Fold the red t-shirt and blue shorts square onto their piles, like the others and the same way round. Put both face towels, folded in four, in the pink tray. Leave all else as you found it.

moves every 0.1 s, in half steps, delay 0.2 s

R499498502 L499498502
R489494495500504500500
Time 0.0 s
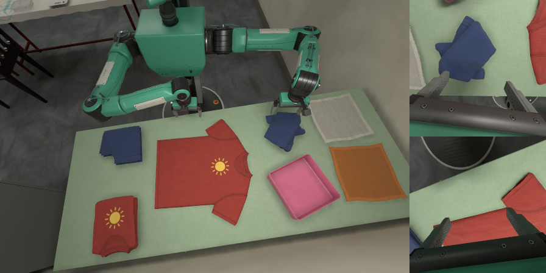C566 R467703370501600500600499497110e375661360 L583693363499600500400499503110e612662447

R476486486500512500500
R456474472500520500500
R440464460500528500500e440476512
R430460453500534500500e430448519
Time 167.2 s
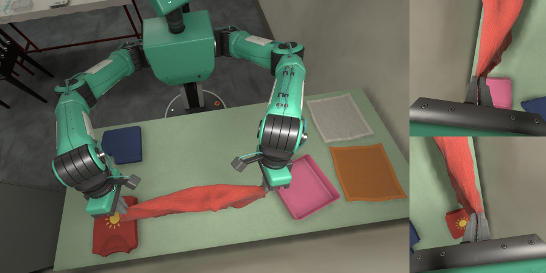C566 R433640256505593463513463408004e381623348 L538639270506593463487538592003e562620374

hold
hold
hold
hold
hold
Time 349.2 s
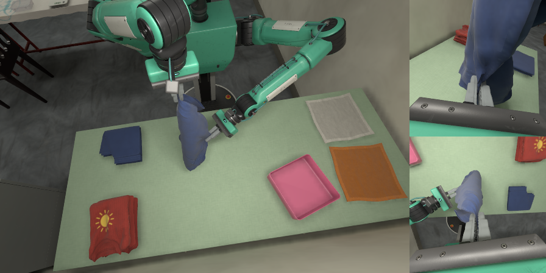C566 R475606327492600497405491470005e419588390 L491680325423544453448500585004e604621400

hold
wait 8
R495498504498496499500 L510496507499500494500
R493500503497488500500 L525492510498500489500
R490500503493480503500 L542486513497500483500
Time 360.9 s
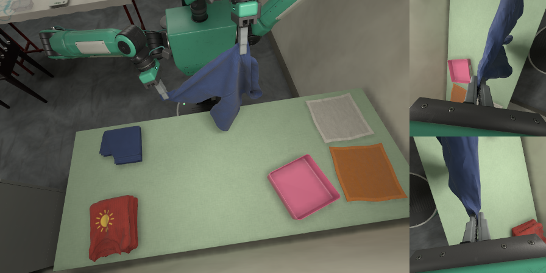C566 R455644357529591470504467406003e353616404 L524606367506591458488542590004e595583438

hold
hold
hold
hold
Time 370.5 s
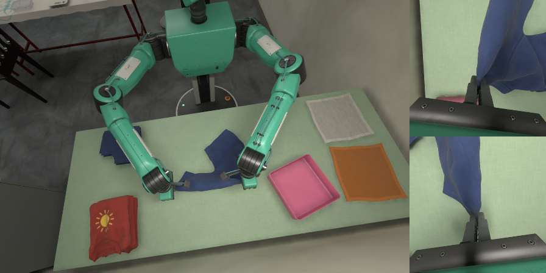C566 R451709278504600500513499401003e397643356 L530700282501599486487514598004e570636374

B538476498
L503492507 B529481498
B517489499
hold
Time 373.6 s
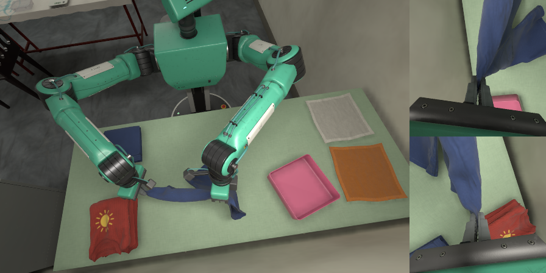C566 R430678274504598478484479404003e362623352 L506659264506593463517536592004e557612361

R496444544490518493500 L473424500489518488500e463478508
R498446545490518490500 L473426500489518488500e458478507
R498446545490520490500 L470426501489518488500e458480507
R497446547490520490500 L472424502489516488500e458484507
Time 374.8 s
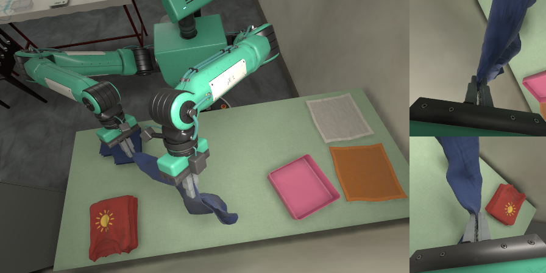C566 R428646302507588453443465426003e345612375 L487613263508579439558546567004e534599368

R503494507
hold
hold
hold
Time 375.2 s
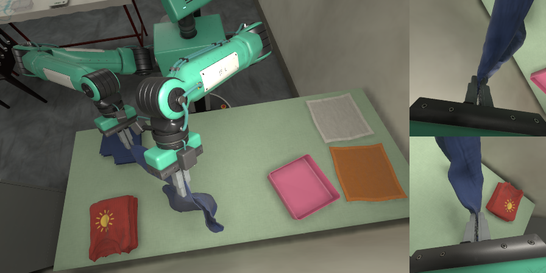C566 R428642306506587450438464430003e344610378 L484607263508576436563546563004e529599369

hold
hold
hold
hold
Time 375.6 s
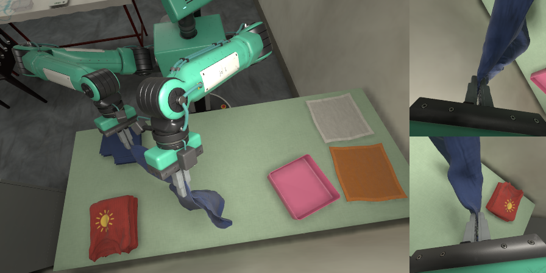C566 R428642306506587450438465430003e344610378 L484607263508576436563546563004e530599369

hold
hold
hold
hold
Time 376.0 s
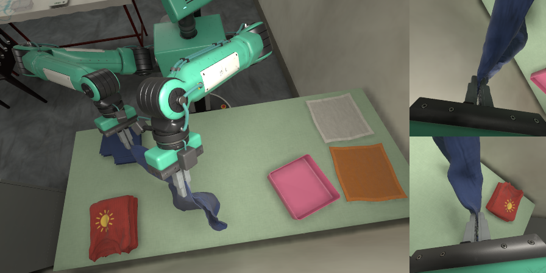C566 R428642306506587450438464430003e344610378 L484607263508576436563546563004e530599369

hold
hold
hold
hold
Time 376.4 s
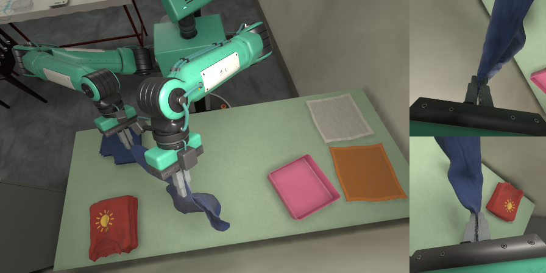C566 R428642306506587450438464430003e344610378 L484607263508576436563546563004e530599369

hold
hold
hold
hold
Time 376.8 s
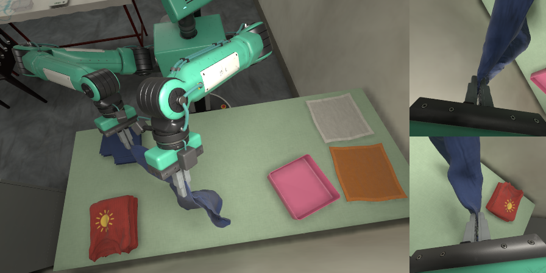C566 R428642306506587450438464430003e344610378 L484607263508576436563546563004e530599369

hold
hold
hold
hold
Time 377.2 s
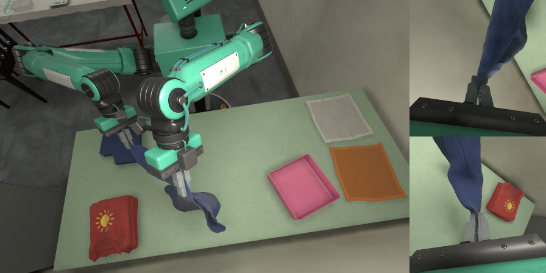C566 R428642306506587450438464430003e344610378 L484607263508576436563546563004e530599369

hold
hold
hold
hold
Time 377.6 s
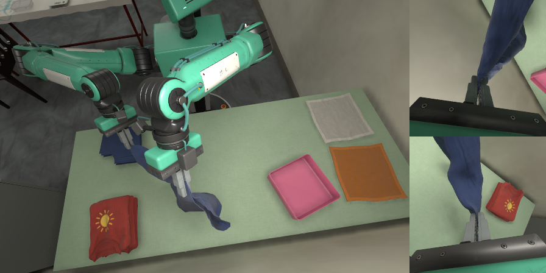C566 R428642306506587450438464430003e344610378 L484607263508576436563546563004e530599369

hold
hold
hold
hold
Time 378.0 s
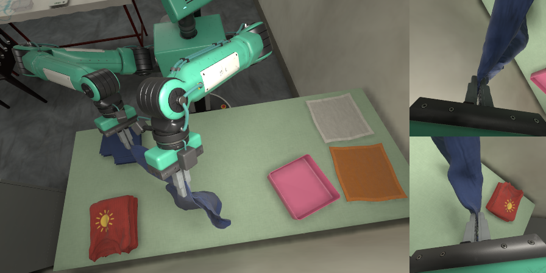C566 R428642306506587450438464430003e344610378 L484607263508576436563546563004e530599369

hold
hold
hold
hold
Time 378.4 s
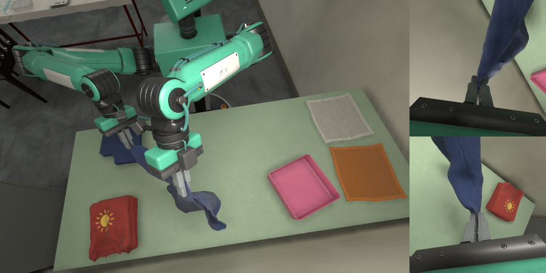C566 R428642306506587450438464430003e344610378 L484607263508576436563546563004e530599369

hold
hold
hold
hold
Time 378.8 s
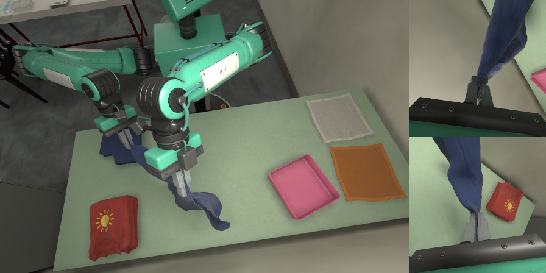C566 R428642306506587450438464430003e344610378 L484607263508576436563546563004e530599369

hold
hold
hold
hold
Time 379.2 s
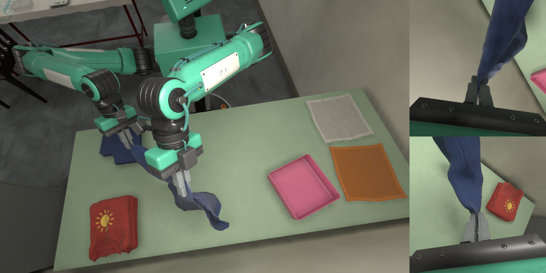C566 R428642306506587450438464430003e344610378 L484607263508576436563546563004e530599369

hold
hold
hold
hold
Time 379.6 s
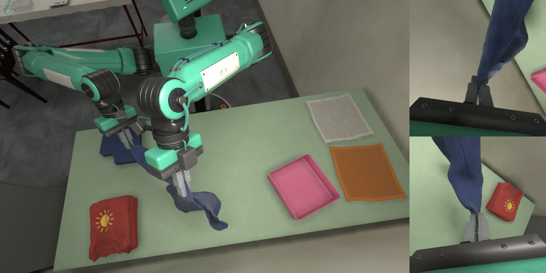C566 R428642306506587450438464430003e344610378 L484607263508576436563546563004e530599369

hold
hold
hold
hold
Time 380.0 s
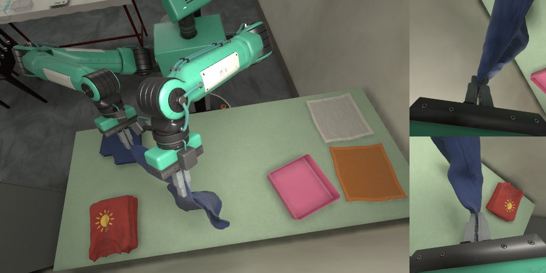C566 R428642306506587450438464430003e344610378 L484607263508576436563546563004e530599369

hold
hold
hold
hold
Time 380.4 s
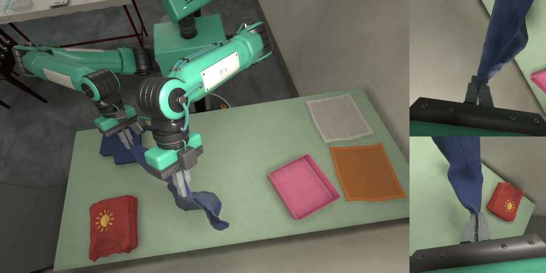C566 R428642306506587450438464430003e344610378 L484607263508576436563546563004e530599369

R503514502503500500500 L502512504503500500500
R502534501504500501500 L502532504504500501500
R502556501507500500500 L503554502507500500500
R503568502509500501500 L506564502509500501500
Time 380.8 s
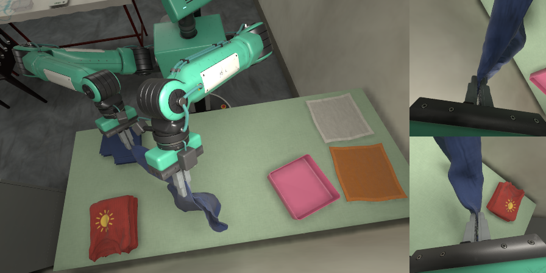C566 R428644306507587451438465429003e344611378 L484609263508577437563545563004e530599369

R504568505510500502500e501516484 L504566505510500500500
R505558506509500501500e503510485 L506562509509500501500e515514486
R510550517509500501500e505508486 L510560517509500501500e526510491
R516542526507500500500 L519552525509500501500e538506495
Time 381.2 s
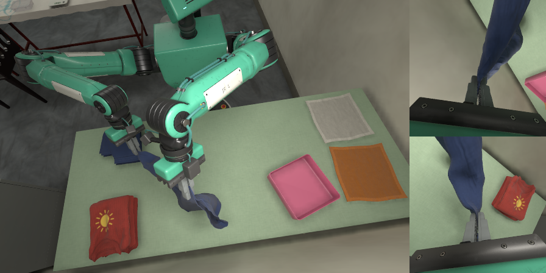C566 R428658306506590457439469427003e344614375 L484623263508581442563541566004e534602366

R522536538507500500500 L528550537509500501500e550502501
R527534548507500500500 L535548544506500502500e560498508
R533532557509500501500 L540546550506500502500e565498511
R535530561509500501500 L543544554507500500500e564498513
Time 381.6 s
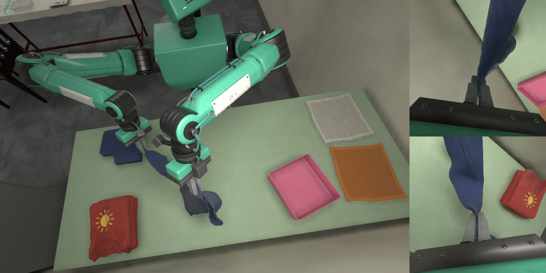C566 R431667311506592462439473426003e344615373 L488635268507585447562537569004e543602366

R534530560509500501500 L543546557509500501500e563500515
R531530556507500500500 L540546555509500501500e558502514
R529532552507500500500 L537546552509498501500e552506512
R526532550509500501500 L534546549507498500500e546508510
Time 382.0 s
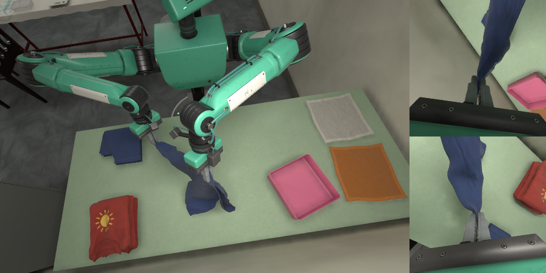C566 R438674323505595468439477424003e347614371 L497645279507587451562535571004e558601370

R524532549510498502500 L534550546506498502500e544510511
R524532546510498502500 L532550545508498503500e542510510
R524534546509498501500 L531548546508498503500
R523532548509496501500 L528548547509498501500
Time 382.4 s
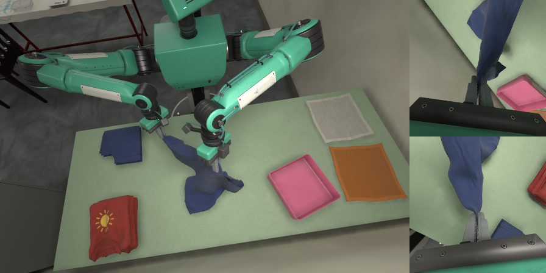C566 R443681333504596474440481422003e351612368 L503656288506589456561532573004e569602373

R521532547509496501500 L528550547509498501500
R519530545510498502500 L529550545508496503500
R519530545510498502500 L529548545508496503500e534512511
R519528545510496502500 L529548549509498501500e531510512
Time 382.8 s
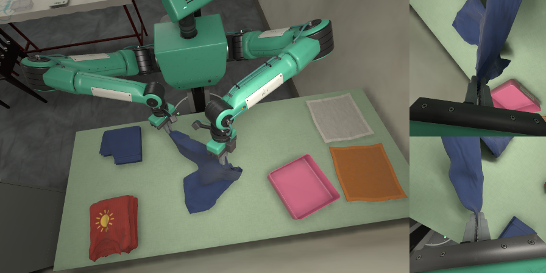C566 R448689343503598480442485420003e356612364 L509667298506592461559528576004e577604376

R518526547509496501500 L526548550509498501500e531512512
R517526546509498501500 L527550548508496503500
R517526546509498501500 L526550547508496503500
R517526546509496501500e531498480 L526550550509498501500
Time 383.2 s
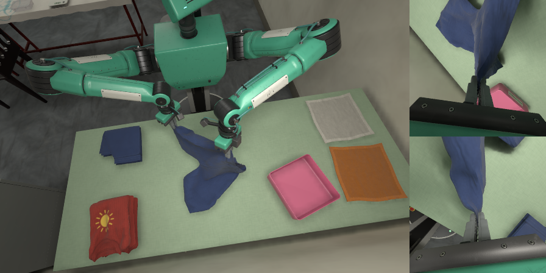C566 R452695352502599487444490418003e362611360 L515678307505594467557525578004e585607379

R517526546509496501500 L526552550509498501500
R517524546509496501500 L523550550509496501500
R515520545509498501500 L525548552509496501500e525516510
R512518545509496501500 L524544553509496501500e525514513
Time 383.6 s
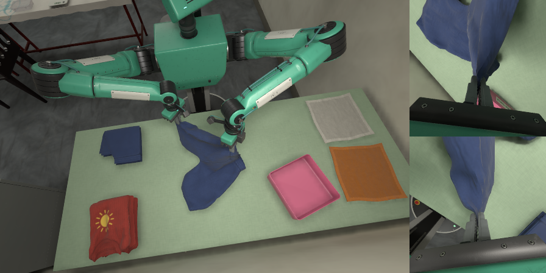C566 R455701361501600493446495416003e369610356 L520689317504596472555521581004e592611381

R513510544510496500500 L524538556509496501500e529516515
R513504541510496500500 L526532557509496501500e529514518
R511496540509494501500 L526528560508494503500e533514523
R512490538509490501500 L528524561508490503500e533514526
